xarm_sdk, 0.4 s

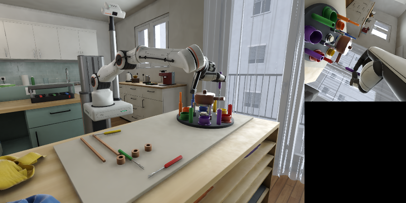R 755 394 256, 33 90 -28, -94 34 -2, 0, tips 24 51 155, 26 76 157, 9 64 89, -15 60 80, -31 59 73. Base. Camera 1200 -330 315, -81 55 -20, 57 82 -3
arm.set_servo_cartesian([755.0, 393.8, 256.3, -176.1, 73.8, -106.2])
arm.set_gripper_position(0)
arm.move_thumb(24.5, 51.3, 154.6)
arm.move_index(26.4, 75.7, 157.0)
arm.move_middle(9.2, 63.8, 89.0)
arm.move_ring(-14.8, 60.5, 79.7)
arm.move_little(-31.5, 59.4, 72.6)
base.move(0.0, 0.0, 0.0)

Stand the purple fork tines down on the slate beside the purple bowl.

arm.set_servo_cartesian([764.6, 393.0, 224.5, -175.7, 74.0, -106.6])
arm.move_thumb(24.5, 56.3, 152.6)
arm.move_index(27.4, 71.7, 155.0)
arm.move_middle(9.1, 63.8, 88.9)
arm.move_ring(-15.1, 60.8, 79.0)
arm.move_little(-30.8, 59.3, 72.8)
